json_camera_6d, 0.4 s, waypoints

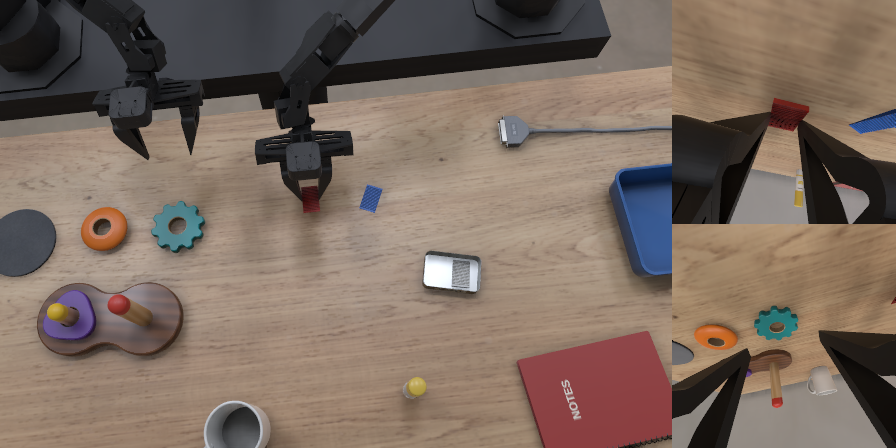R -261 -113 868, 8 77 64, 99 -11 0, 66. L -43 -49 928, 7 78 62, 99 -10 2, 27. Camera 894, -3 -34 -94
{"right": {"position": [-0.261, -0.113, 0.868], "rotation": [-0.073, -0.633, 0.771, 0.994, -0.112, 0.003], "gripper": 0.066}, "left": {"position": [-0.043, -0.049, 0.928], "rotation": [-0.075, -0.620, 0.781, 0.995, -0.100, 0.016], "gripper": 0.027}}

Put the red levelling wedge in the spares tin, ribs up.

{"right": {"position": [-0.261, -0.113, 0.868], "rotation": [-0.074, -0.633, 0.771, 0.994, -0.112, 0.003], "gripper": 0.066}, "left": {"position": [0.085, 0.007, 0.871], "rotation": [-0.009, -0.633, 0.774, 0.999, 0.027, 0.034], "gripper": 0.017}}
